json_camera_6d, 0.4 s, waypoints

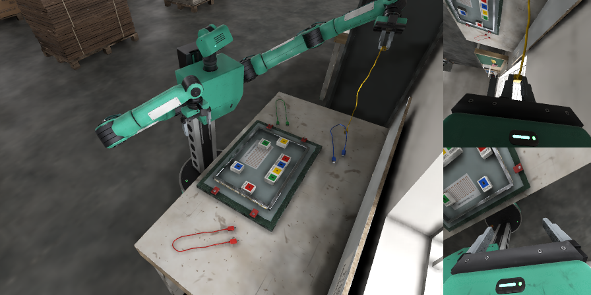R -107 -92 1141, 3 69 72, -79 45 -41, 110. L 684 -428 1067, -29 95 -11, 92 25 -30, 17. Base. Camera 1053, -3 -69 -72
{"right": {"position": [-0.107, -0.092, 1.141], "rotation": [0.609, 0.560, -0.562, -0.793, 0.454, -0.406], "gripper": 0.110}, "left": {"position": [0.684, -0.428, 1.067], "rotation": [0.255, 0.191, 0.948, 0.921, 0.250, -0.299], "gripper": 0.017}, "base": [0.000, 0.000, 0.000]}

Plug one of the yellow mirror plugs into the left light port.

{"right": {"position": [-0.107, -0.093, 1.141], "rotation": [0.609, 0.560, -0.562, -0.793, 0.454, -0.407], "gripper": 0.110}, "left": {"position": [0.753, -0.434, 1.059], "rotation": [0.068, 0.393, 0.917, 0.997, 0.006, -0.076], "gripper": 0.000}, "base": [0.000, 0.000, 0.000]}
